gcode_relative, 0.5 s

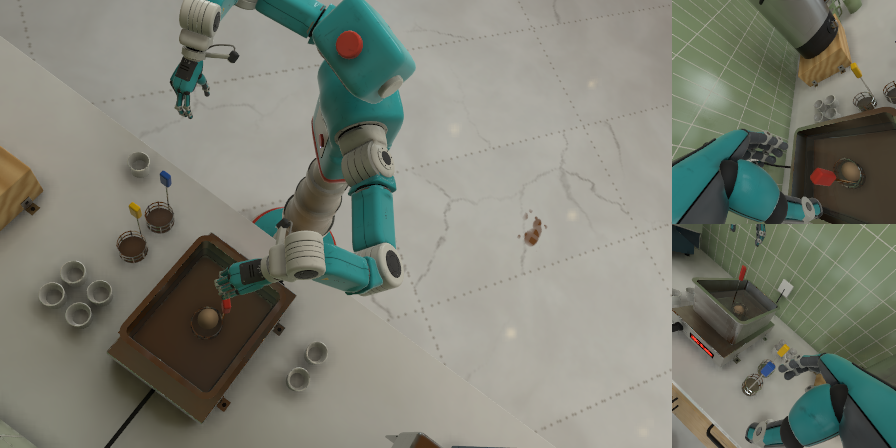R 346 -14 318, -23 20 -95, 68 73 0, 50, tips 10 1 82, 16 61 83, 5 61 83, -6 27 43, -14 26 39. L 314 353 361, 3 0 -100, -100 0 -3, 50, tips 10 -1 82, 14 -61 83, 3 -61 83, -8 -61 81, -18 -62 71. Camera 414 584 1295, -28 -31 -91, -96 18 23

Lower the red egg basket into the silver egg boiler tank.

M2
